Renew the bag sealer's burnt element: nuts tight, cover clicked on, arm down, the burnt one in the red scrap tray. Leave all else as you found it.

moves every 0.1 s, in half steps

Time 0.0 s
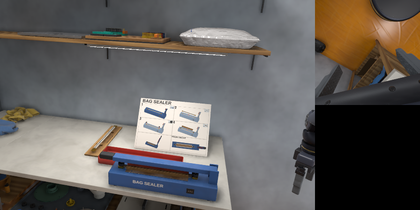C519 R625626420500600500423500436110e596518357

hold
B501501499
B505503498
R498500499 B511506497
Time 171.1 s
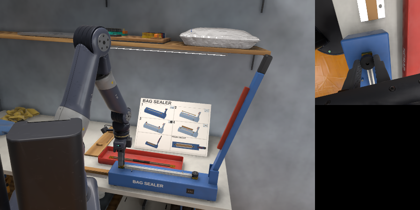C519 R462650482500600500517500598026e443516449

R497504501500614500500
R497502501500614500500
R497502501498616499500
R497502501498614499500
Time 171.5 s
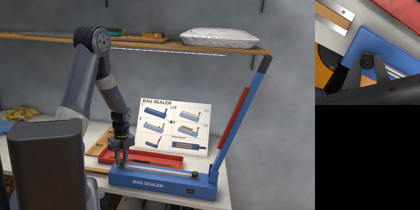C519 R462650482501600499586500551026e443516449

R497502501500612500500
R499502502500614500500
R499502502500606500500
R499502502501566498500
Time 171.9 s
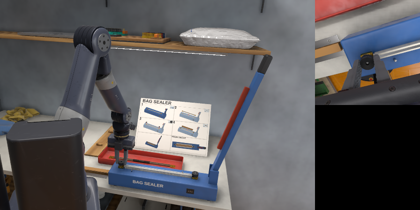C519 R462650482500600499597500476026e443516449

R499502502501524498500
hold
hold
R500500500500500500500
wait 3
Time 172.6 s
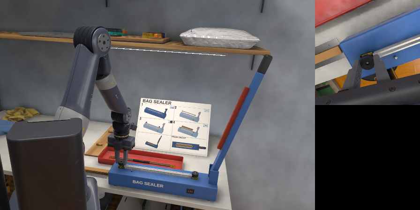C519 R462650482500600499596500471026e443516449

R500500500500500500510
R500500500500500500509
hold
hold
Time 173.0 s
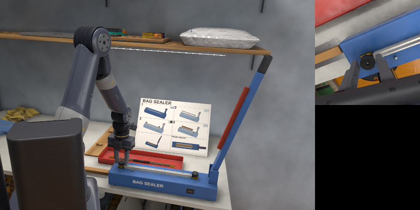C519 R462650482500600499596500471035e443516449

R500500500500496500500
R500500500500462500500
R498500499500418500500
R498500499500394500500
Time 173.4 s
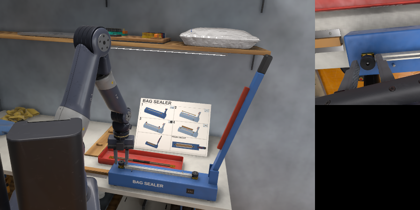C519 R462651482500600499599500512035e443516449

R500500500500388500500
R500500500499388502500
R500500500499388502500
R500500500501386503500
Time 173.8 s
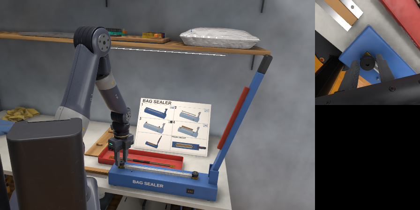C519 R462651482500600499556500583035e443517450

R500500500502388501500
R501500498500388500500
R500500500500388500500
R500500500499388502500
